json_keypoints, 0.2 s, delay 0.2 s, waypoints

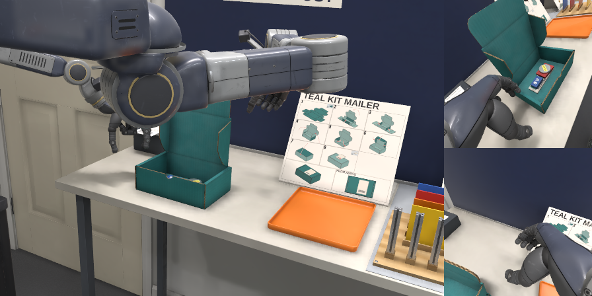R 675 -155 1035, 1 42 -91, 100 -2 0, 55, tips 15 12 124, 21 82 126, 4 82 125, -12 83 122, -28 84 109. L 499 134 913, -13 -23 -96, -83 55 -1, 69, tips 15 -5 125, 24 -89 125, 6 -89 125, -10 -40 66, -21 -39 60. Base. Camera -469 -616 1344, 85 41 -33, 45 -89 5
{"right": {"points": [674.0, -204.7, 1144.2, 637.5, -154.1, 1035.0, 712.7, -155.7, 1035.0], "thumb": [15.2, 11.8, 124.5], "index": [20.9, 82.1, 125.6], "middle": [4.3, 82.0, 125.2], "ring": [-12.0, 82.8, 121.9], "little": [-27.7, 84.4, 109.4]}, "left": {"points": [514.6, 161.5, 1028.3, 461.3, 159.2, 911.9, 535.8, 109.6, 913.2], "thumb": [14.7, -4.6, 124.6], "index": [23.7, -89.1, 125.4], "middle": [6.2, -89.0, 125.1], "ring": [-9.9, -40.1, 66.5], "little": [-20.9, -38.9, 59.7]}, "base": [0.0, 0.0, 0.000]}

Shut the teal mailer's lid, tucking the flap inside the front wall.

{"right": {"points": [685.1, -151.7, 1170.4, 648.3, -122.1, 1053.8, 723.7, -123.8, 1054.0], "thumb": [14.8, 11.9, 124.5], "index": [20.9, 82.0, 125.6], "middle": [4.3, 82.1, 125.2], "ring": [-12.1, 82.5, 121.9]}, "left": {"points": [537.4, 172.5, 1016.7, 482.5, 128.8, 909.0, 573.6, 113.0, 908.6], "thumb": [14.7, -3.3, 124.6], "index": [23.7, -90.3, 125.4], "middle": [6.2, -90.9, 125.1], "ring": [-9.8, -40.3, 66.3], "little": [-20.5, -38.9, 59.7]}, "base": [0.0, -0.1, -0.001]}
